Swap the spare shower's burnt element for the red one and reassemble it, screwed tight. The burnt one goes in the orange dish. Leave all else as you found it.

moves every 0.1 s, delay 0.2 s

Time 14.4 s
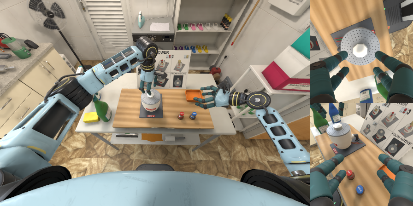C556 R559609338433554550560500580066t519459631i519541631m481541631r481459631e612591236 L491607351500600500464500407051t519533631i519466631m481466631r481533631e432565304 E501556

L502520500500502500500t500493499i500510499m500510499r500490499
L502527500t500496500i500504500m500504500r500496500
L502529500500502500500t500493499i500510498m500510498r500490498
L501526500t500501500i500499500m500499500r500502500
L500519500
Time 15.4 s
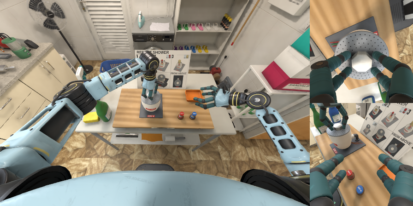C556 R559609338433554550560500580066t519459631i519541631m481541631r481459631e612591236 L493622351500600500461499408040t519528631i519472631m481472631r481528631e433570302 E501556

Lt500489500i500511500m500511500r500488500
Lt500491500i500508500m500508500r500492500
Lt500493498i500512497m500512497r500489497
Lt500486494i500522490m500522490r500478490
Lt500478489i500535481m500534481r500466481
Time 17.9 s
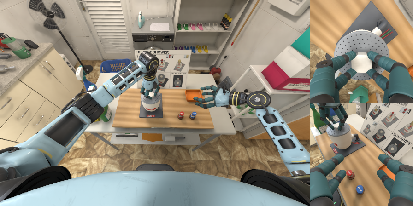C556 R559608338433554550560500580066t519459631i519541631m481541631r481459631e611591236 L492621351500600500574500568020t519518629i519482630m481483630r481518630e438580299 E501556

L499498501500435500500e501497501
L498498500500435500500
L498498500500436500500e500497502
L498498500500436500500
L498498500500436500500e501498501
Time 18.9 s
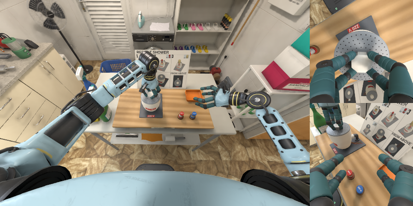C556 R559609338433554550560500580066t519459631i519541631m481541631r481459631e611591236 L493621351500600500407500538020t519518629i519482630m481483630r481518630e437579299 E501556

L498498499500456500500t499483493i501528485m501526486r501472486
L498498499500473500500t500494498i500510496m500509496r500490496
L498498499500487500500t500501500i500499500m500499500r500501500
Lt500503500i500497500m500497500r500503500
Lt500505500i500496500m500496500r500505500
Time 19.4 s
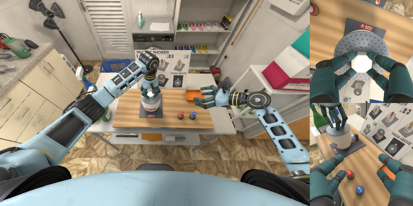C556 R559609338433554550560500580066t519459631i519541631m481541631r481459631e611591236 L493621351500600500404500471022t520519629i519481630m481482630r481519630e438580298 E501556

Lt499508501i500492500m500491501r500508501
Lt499509502i500492501m500490501r500508501
Lt499504502m500493501r500505501
Li500497501
Lt500499500i500499500m500499500
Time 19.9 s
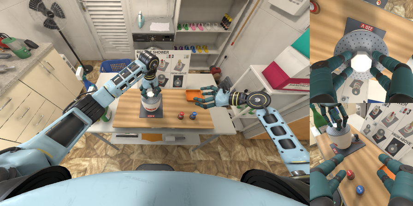C556 R559609338433554550560500580066t519459631i519541631m481541631r481459631e612591236 L492621351500600500405500470040t519529631i519472631m481473631r481527631e439580298 E501556

Li500501500
Li500501500
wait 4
L498499498
hold
L498499498
hold
hold
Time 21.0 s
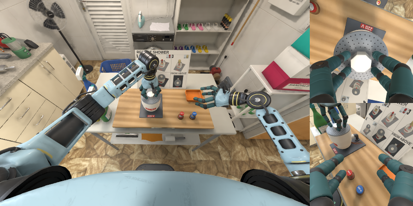C556 R559609338433554550560500580066t519459631i519541631m481541631r481459631e612591236 L492621351500600500405500470040t519528631i519472631m481471631r481528631e438580298 E501556

L499499499500512500500
L499499499500525500500
L499499499500543500500
L499500498500555500500m500501500
L498499498500562500500
L498499499500564500500
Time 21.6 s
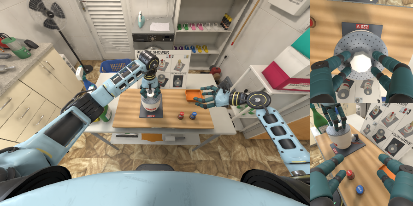C556 R559609338433554550560500580066t519459631i519541631m481541631r481459631e612591236 L492621351500600500400500503040t519528631i519472631m481471631r481528631e438579299 E501556

L499499499500565500500
L499500499500566500500
L499499499500566500500
L499499499500566500500
L499499499500565500500
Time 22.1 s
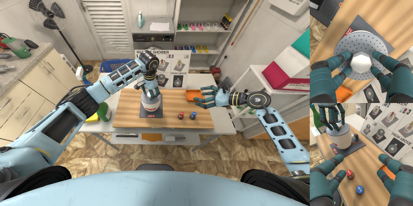C556 R559609338433554550560500580066t519459631i519541631m481541631r481459631e612591236 L492621351499600500445500584040t519528631i519472631m481472631r481528631e435575301 E501556

L498500499500565500500
L498499499500565500500e498495502
L498499498500566500500
L499499498500566499500
L499499499500566499500
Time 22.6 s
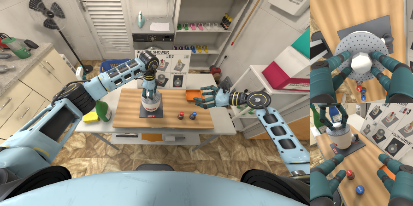C556 R559608338433554550560500580066t519459631i519541631m481541631r481459631e612591236 L492621351499600500539500592040t519528631i519472631m481472631r481528631e433571302 E501556

L499499499500565500500
L499499499500565500500
L499499499500565500500
L499500499500566500500
L499499499500566500500
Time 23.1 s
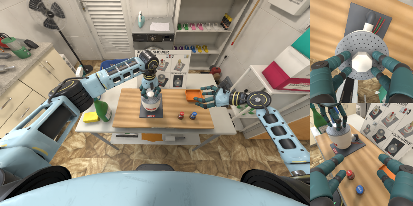C556 R559608338433554550560500580066t519459631i519541631m481541631r481459631e612591236 L492620351500600500598500519040t519528631i519472631m481472631r481528631e432567303 E501556

L499500499500566500500
L498499499500565500500
L498499499500565500500
L499499499500566500500
L499499499499566500500
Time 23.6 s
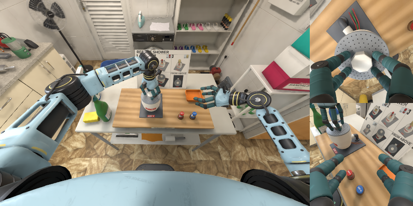C556 R559608338433554550560500580066t519459631i519541631m481541631r481459631e612591236 L492621351500600500571500429040t519528631i519472631m481472631r481528631e431564304 E501556

L499499499499566500500
L499500498499564500500
L499500499500556499500
L499499499500544499500
L499499499500527500500
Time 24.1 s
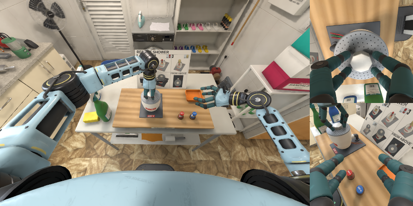C556 R559608338433554550560500580066t519459631i519541631m481541631r481459631e612591236 L492621351500600500490500401040t519528631i519472631m481472631r481528631e431562305 E501556

L499499499500513500500
hold
Lt500494500i500506500m500506500r500494500
Lt500496499i500505499m500504499r500496499
Lt500488497i500518495m500518495r500482495
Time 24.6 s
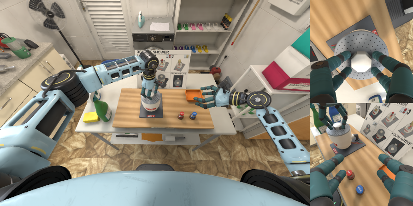C556 R559608338433554550560500580066t519459631i519541631m481541631r481459631e612591236 L492620351500600500451500413040t519528631i519472631m481472631r481528631e431561305 E501556

Lt500496500i500505500m500504500r500496500
Lt500497501i500499501m500503501r500497501
Lt500494499i500511497m500508498r500492498
Lt500483493i500528487m500525489r500475489
Lt500475487i500541476m500537478r500464478
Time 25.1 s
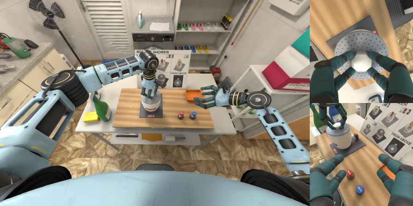C556 R559608338433554550560500580066t519459631i519541631m481541631r481459631e612591236 L492620351500600500451500413027t519521631i519478631m481480631r481520630e431561305 E501556

hold
Lr500466480
Lt499478489
hold
Lr500467480
hold
L499499498500498500500e502504499
L499499498500488500500
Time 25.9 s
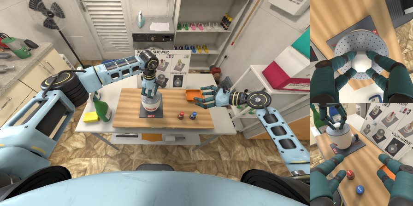C556 R559608338433554550560500580066t519459631i519541631m481541631r481459631e612591236 L492621351500600500451500413021t520518629i519481630m481483629r481517629e431561305 E501556

L499499498500475500500
L499499498500458500500
L499499498500445500500
L499499498500438500500
L499499499500435500500
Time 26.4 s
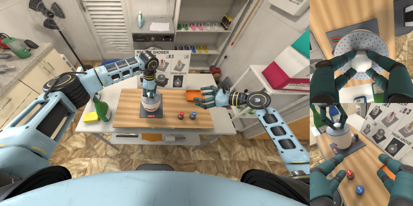C556 R559609338433554550560500580066t519459631i519541631m481541631r481459631e612591236 L492621351500600500482500402021t520518629i519481630m481483629r481517629e431563304 E501556

L499499499500435500500
L499499499500434500500
L499499499500434500500
L498499499500434500500
L498499499501434500500e502509498
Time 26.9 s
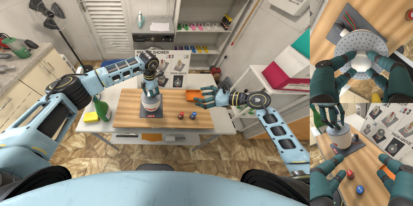C556 R559609338433554550560500580066t519459631i519541631m481541631r481459631e612591236 L492621351500600500571500429021t520518629i519481630m481483629r481517629e431564304 E501556

L498499499501434500500
L498499500500434500500
L498499500500434500500
L498499500500434500500
L498499500501434500500
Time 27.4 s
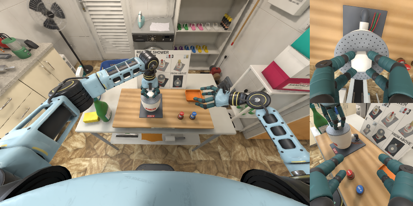C556 R559609338433554550560500580066t519459631i519541631m481541631r481459631e611591236 L492621351500600500600500510021t520518629i519481630m481483629r481517629e431567303 E501556

L497499500501435500500
L497499500500435500500
L497499499500434500500
L497499499500434500500
L497499499500434500500e505510497
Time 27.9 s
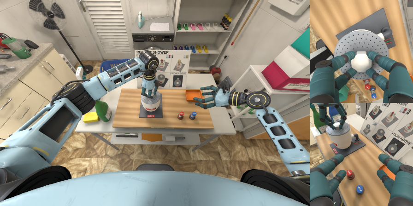C556 R559609338433554550560500580066t519459631i519541631m481541631r481459631e611591236 L492621351500600500539500592021t520518629i519481630m481483629r481517629e432570303 E501556

L497499499500434500500
L497499499500434500500
L497499498500434501500
L497499498500435501500
L497499498500435500500
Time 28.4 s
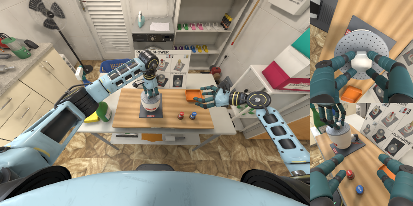C556 R559608338433554550560500580066t519459631i519541631m481541631r481459631e611591236 L492620351500600500453500588021t520518629i519481630m481483629r481517629e434574301 E501556

L497499498500434500500i501537477m501534479r501467480
L497499498500436500500i501537477m501534480r501467480e508511495
L497499498500444500500
L497499497500456500500t499483493i501530485m501527486r501474487
L498499497500472500500t500494498i500511496m500510496r500491496
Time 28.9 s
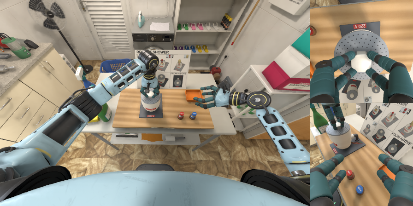C556 R559608338433554550560500580066t519459631i519541631m481541631r481459631e611591236 L492620351500600500400500502021t520518629i519481630m481483629r481517629e436577299 E501556

Lt500501500i500499500m500499500r500501500
Lt500503500i500497500m500497500r500503500
Lt500505500i500496500m500496500r500505500
Lt499508501i500494500m500492500r500509501
L499500498i500494500m500491501r500511501
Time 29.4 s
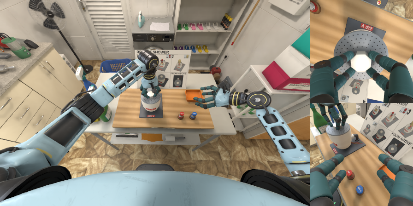C556 R559608338433554550560500580066t519459631i519541631m481541631r481459631e612591236 L492620351500600500405500469027t520521629i519477631m481480630r481519629e437580298 E501556

Lt499504501m500491501r500507501
Li500498501m500497501r500503501
Lt500501501
hold
Lm500501500
hold
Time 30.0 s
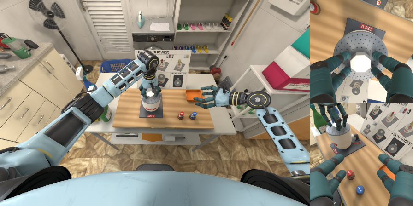C556 R559608338433554550560500580066t519459631i519541631m481541631r481459631e612591236 L492620351500600500405500470041t519528631i519471631m481471631r481529631e438580299 E501556

hold
L499499499500512500500
L499499499500525500500
L499499499500542500500
L498499499500554500500
L498500499500562500500
L499500499500564500500
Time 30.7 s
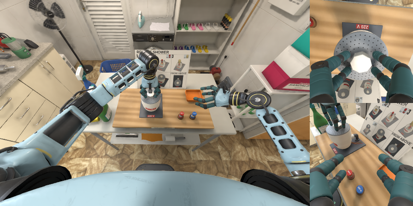C556 R559608338433554550560500580066t519459631i519541631m481541631r481459631e612591236 L492620351500600500400500502041t519529631i519471631m481471631r481528631e437578299 E501556

L499499499500565500500
L499499499500565500500
L499499499500565500500
L499499499500565500500
L498500499500565500500e498494502
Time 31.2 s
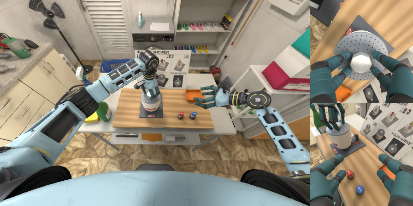C556 R559608338433554550560500580066t519459631i519541631m481541631r481459631e612591236 L492620351500600500436500577041t519529631i519471631m481471631r481528631e434574301 E501556

L498499499500565500500
L499500498500565499500
L499499498500565499500
L499499499500565500500
L499499499500565500500
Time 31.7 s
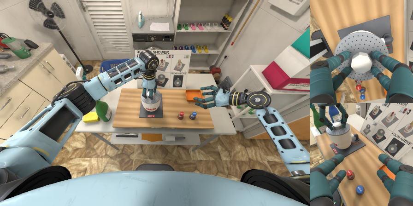C556 R559608338433554550560500580066t519459631i519541631m481541631r481459631e612591236 L492620351500600500537500593041t519529631i519471631m481471631r481528631e433571302 E501556

L499500499500565500500
L499500499500565500500
L499499499500565499500
L498499499500565500500
L498499499500565499500
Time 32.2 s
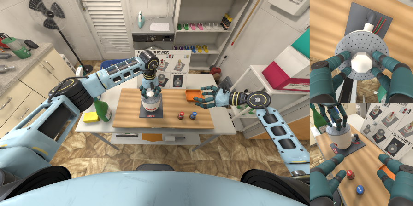C556 R559609338433554550560500580066t519459631i519541631m481541631r481459631e612591236 L492620351500600500598500521041t519529631i519471631m481471631r481528631e432567303 E501556

L498500499500565500500
L499499499500565500500
L499499499500565500500e502498501
L499499498500565499500
L499500498500565499500
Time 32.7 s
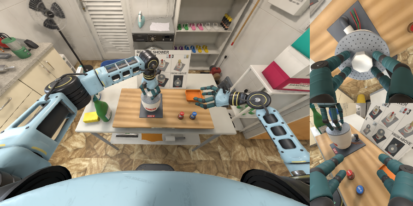C556 R559608338433554550560500580066t519459631i519541631m481541631r481459631e612591236 L492620351500600500573500431041t519529631i519471631m481471631r481528631e431564304 E501556

L499500499500565500500
L499500499500564500500
L499499499500555500500
L499500499500544500500
L499499499500527500500
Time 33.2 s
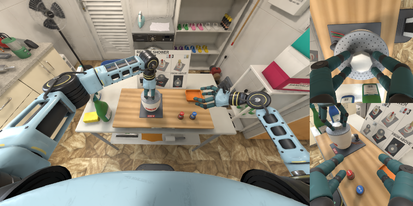C556 R559609338433554550560500580066t519459631i519541631m481541631r481459631e612591236 L492620351500600500485500401041t519529631i519471631m481471631r481528631e431562304 E501556

hold
L499499499500504500500
Lt500494500i500507500m500506500r500494500
Lt500488500i500512500m500512500r500488500
Lt500494500i500506500m500506500r500494500
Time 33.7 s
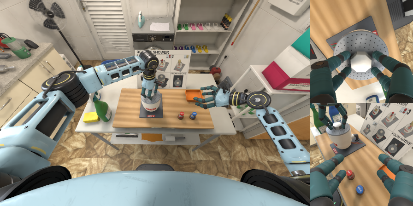C556 R559609338433554550560500580066t519459631i519541631m481541631r481459631e612591236 L492620351500600500455500411041t519528631i519471631m481471631r481528631e431561305 E501556

Lt500492498i500513496m500512497r500488497
Lt500485494i500524490m500521491r500479491
Lt500481492i500529486m500527488r500474488
Lm500524489r500476489
hold
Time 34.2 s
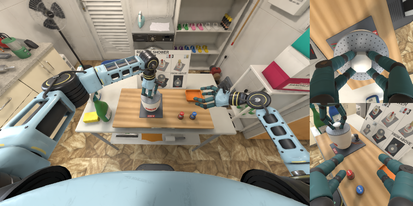C556 R559609338433554550560500580066t519459631i519541631m481541631r481459631e612591236 L492621351500600500455500411023t519519630i519480631m481482630r481518630e431561305 E501556

Li500527487r500476488
hold
Li500528487m500524489
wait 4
L498498498
hold
hold
Lt499481492i500532484m500527486r500472486
Lt499483493i500528487m500524489r500476489
Lt499481492i500532484m500527486r500472486
L498498498500494500500t499477489i500537478m500532481r500467481
L498498498500482500500t499476488i500538477m500534480r500466480
L499497498500467500500
L499497498500452500500
L499497499500441500500
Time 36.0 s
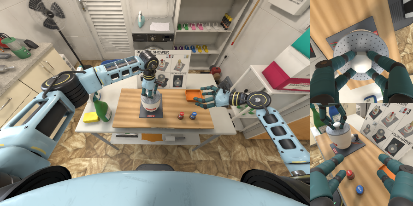C556 R559609338433554550560500580066t519459631i519541631m481541631r481459631e611591235 L492621351500600500458500409021t519518630i519481630m481483630r481517630e430562304 E501556

L498497499500436500500
L498497499500435499500
L498497499500435499500
L498497499500435500500e502508498
L498497499500435500500
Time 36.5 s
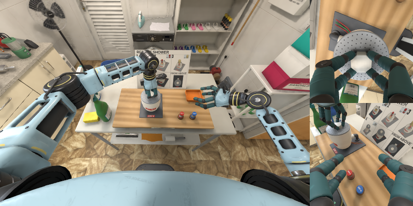C556 R559608338433554550560500580066t519459631i519541631m481541631r481459631e612591236 L492620351500600500533500405021t520518630i519481630m481483630r481517630e431563304 E501556

L498497499500434500500
L498497499501434500500
L498497499501434500500
L498497499501435500500
L497497499500435500500
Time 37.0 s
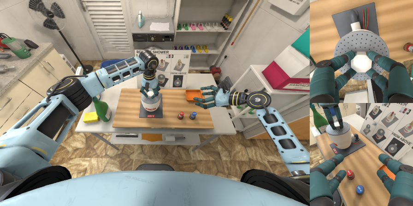C556 R559608338433554550560500580066t519459631i519541631m481541631r481459631e611591236 L492620350500600500599500484021t520518630i519481630m481483630r481517630e431566303 E501556

L497497499500435500500
L497496499500435500500
L497496499501435500500
L497496499501435500500e505508498
L497496499500435500500i501538477m501533480r501466479e506509497
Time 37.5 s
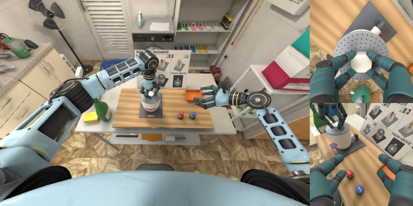C556 R559608338433554550560500580066t519459631i519541631m481541631r481459631e611591236 L492620350500600500569500572021t520518630i519481630m481483630r481517630e431568303 E501556

L497496499500434500500
L497496499500434500500
L497496498500435501500
L497496498500435501500
L497496498500435500500
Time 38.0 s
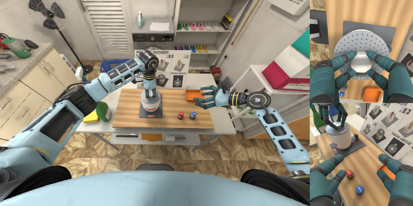C556 R559609338433554550560500580066t519459631i519541631m481541631r481459631e611591235 L492620350500600500489500599021t520518630i519481630m481483630r481517630e433573301 E501556

L497496498500435500500
L497496498500435500500
L497496498500435500500t498477489i501538477m501533480r501466480
L497496497500440501500i501538476m501533480r501466479e509510496
L498499497500449500500i501538476m501533480r501466479
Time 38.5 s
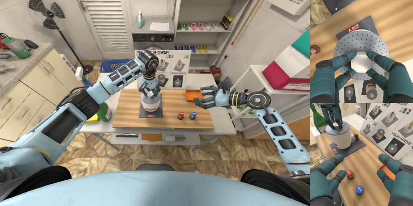C556 R559609338433554550560500580066t519459631i519541631m481541631r481459631e611591235 L492620350500600500412500547021t520518629i519481630m481483630r481517630e435576300 E501556

L500500499500464500500t499477489i501538476m501534480r501466479
L500500500500480500500i501538476m501534480r501466479
Li501538476m501534480r501466479
Li501538476m501534480r501466479
Lt498482493i501532483m502527486r502472486
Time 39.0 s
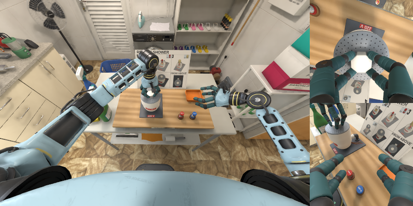C556 R559609338433554550560500580066t519459631i519541631m481541631r481459631e612591236 L492619351500600500404500471021t519518630i519481630m481483630r481517630e438579299 E501556

Lt498485494i502528486m502523489r502476488
R495499500 L499497498i502528486m502523489r502476488
R489500501 L499493498i502528486m502523489r502476488
R477501504499501499500 L499485499t499484494i502528486m502524489r502476488
R462503506499502499500 L498476499i502528486m502524489r502475488
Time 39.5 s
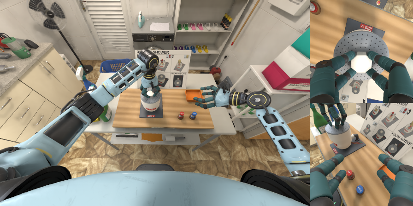C556 R559608338433554550560500580066t519459631i519541631m481541631r481459631e612591236 L492619351500600500405500469022t519519630i519481630m481483630r481517630e438579299 E501556

R449502509499503499500t500501500 L493469498i502528486m502524489r502475488
R441502511500503499500e479519529 L484467497t499481492i502531483m502527486r502472485
R437501512500503499500e472523532 L469471495t499479491i502535480m502531483r502468482
R436501512500503499500e465524534 L454479493t499476489i501538477m502534480r502465479e460492498
R435501512499503499500e461523534 L442488491i502538477m502534480r502465479e445487494
